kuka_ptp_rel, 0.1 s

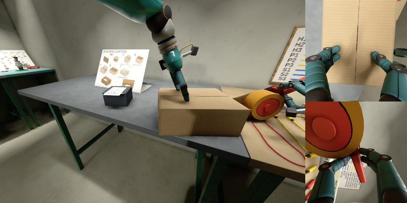R joints 9 30 9 98 -12 -9 23, 572 -458 127, 99 -13 6, -1 32 95, 16, tips 0 -18 145, 12 13 146, -12 17 147. L joints 107 21 -100 54 127 -53 43, 574 -98 123, 5 -40 -91, -100 -1 -5, 77, tips 0 47 145, 12 -46 147, -12 -48 146. Torso joints 474. Base. Head 2 25. Camera 199 2 258, 90 3 -43, 3 -100 0

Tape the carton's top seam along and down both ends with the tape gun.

R: PTP_REL {A1 -0.02, A2 0.13, A3 0.04, A4 0.06, A5 0.71, A6 -0.09, A7 0.63}
R: GRIP(0.9)
L: GRIP(77.7)
